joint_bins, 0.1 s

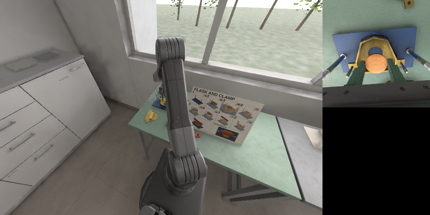R joints -37 52 74 0 53 38, 558 292 927, 1 0 -100, 1 100 0, 47. Torso joints 522. Base. Camera -96 36 1563, 62 29 -73, 42 -91 0

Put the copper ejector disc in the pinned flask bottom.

128 128 129 128 127 128 85 128 128 128 128
